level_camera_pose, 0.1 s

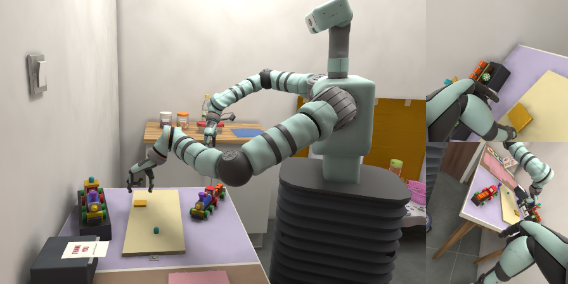R 7 404 1332, 1 100 2, -37 2 -93, 61, tips 13 -11 103, 13 89 104, 6 36 62. L -213 447 975, 0 100 0, 99 0 16, 34, tips 12 -8 105, 13 -71 106, 5 -37 62. Base. Camera 517, 1 27 96, 100 -5 0
R502601583501600502463502407061t500500500i500500500m500500500 L447612494500600500599500516034t500500500i500500500m500500500 B500500500

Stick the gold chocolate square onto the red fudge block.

Ri500499500m500501499 L447614494500600500599500516034m500500499
